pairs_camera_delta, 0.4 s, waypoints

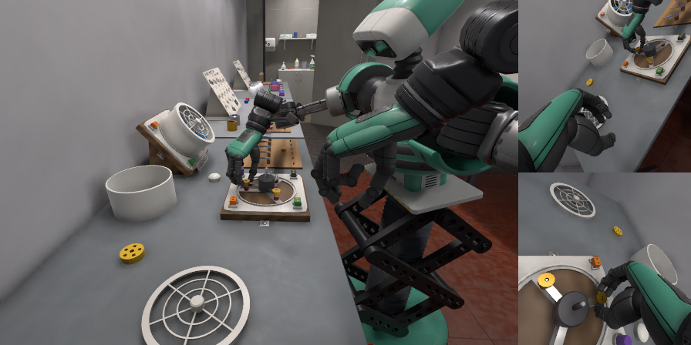R -37 21 720, 2 90 43, -73 31 -61, 19, tips 15 30 123, 24 65 125, 6 64 124, -10 40 61, -21 39 55. L 127 32 364, 2 90 44, 87 20 -44, 24, tips 15 -27 124, 24 -67 125, 6 -66 125, -10 -41 66, -21 -39 60. Camera 1237, -1 -90 -43

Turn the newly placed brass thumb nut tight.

R: position x=-2 y=+0 z=+0 rotation rx=-1.2 ry=-50.3 rz=-23.6 grip=+1 thumb thumb_x=+0 thumb_y=-1 thumb_z=+2 index index_x=+0 index_y=+1 index_z=+1 middle middle_x=+1 middle_y=+0 middle_z=+1 ring ring_x=+0 ring_y=+0 ring_z=+5 little little_x=+0 little_y=+0 little_z=+4 | L: position x=+0 y=+0 z=+0 grip=+1 thumb thumb_x=+0 thumb_y=+1 thumb_z=+0 middle middle_x=+0 middle_y=+0 middle_z=+0 little little_x=+0 little_y=+0 little_z=+0
